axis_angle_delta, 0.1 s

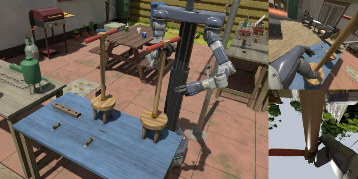R 562 -6 1453, 56 3 83, -2 100 -3, 36, tips 15 19 124, 25 68 125, 6 72 125, -10 43 56, -22 42 51. L 583 137 1207, -39 -72 -57, -88 48 -1, 65, tips 15 -7 124, 24 -87 125, 6 -87 125, -10 -40 66, -22 -39 60. Base. Camera 1722 293 1827, -80 -33 -51, -42 91 7

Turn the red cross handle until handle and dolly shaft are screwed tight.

right position: 0.0 0.0 -0.8; rotation: 0.99 -0.11 0.06 0.5; gripper: 2.2; thumb: 0.2 2.7 -0.7; index: -0.2 -1.5 -0.4; middle: 0.0 -0.9 -0.3; ring: 0.0 0.0 0.0; little: 0.0 0.0 0.0
left position: 0.0 0.0 0.0; gripper: 6.6; thumb: 0.0 0.0 0.0; index: 0.0 0.0 0.0; middle: 0.0 0.0 0.0; little: 0.0 0.0 0.0
base: 0.0 0.0 0.0
